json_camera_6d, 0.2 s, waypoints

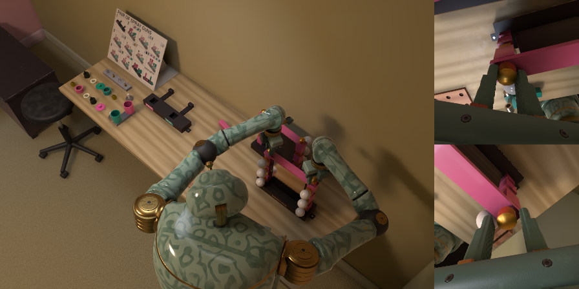R 378 138 1581, 3 59 81, 97 -23 13, 34. L 218 21 1678, 3 59 80, 33 75 -57, 24. Base. Camera 1641, -3 -59 -81
{"right": {"position": [0.378, 0.138, 1.581], "rotation": [-0.259, -0.777, 0.574, 0.965, -0.228, 0.127], "gripper": 0.034}, "left": {"position": [0.218, 0.021, 1.678], "rotation": [0.945, -0.281, 0.169, 0.326, 0.755, -0.569], "gripper": 0.024}, "base": [0.000, 0.000, 0.000]}

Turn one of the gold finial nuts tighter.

{"right": {"position": [0.377, 0.137, 1.582], "rotation": [-0.669, -0.588, 0.455, 0.743, -0.555, 0.375], "gripper": 0.034}, "left": {"position": [0.218, 0.021, 1.679], "rotation": [0.999, -0.047, -0.003, 0.036, 0.804, -0.593], "gripper": 0.033}, "base": [0.000, 0.000, 0.000]}
